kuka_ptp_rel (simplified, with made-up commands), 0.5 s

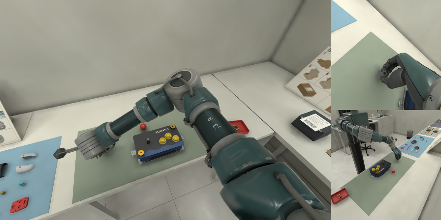R joints 88 7 -115 97 -135 72 -74, 520 116 35, 0 -1 -100, 100 -1 0, 6, tips 15 36 124, 24 60 125, 6 53 124, -9 40 60, -21 40 55. Torso joints 689. Base. Head -20 46. Camera 130 -29 610, 65 -24 -72, -34 -94 0

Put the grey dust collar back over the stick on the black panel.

PTP_REL {A1 5.90, A2 12.72, A3 -0.43, A4 14.83, A5 0.18, A6 1.31, A7 -0.03}
GRIP(0.0)
SET_ring({ring_x -0.4, ring_y 1.3, ring_z -2.6})
SET_little({little_x -0.6, little_y 1.2, little_z -3.2})
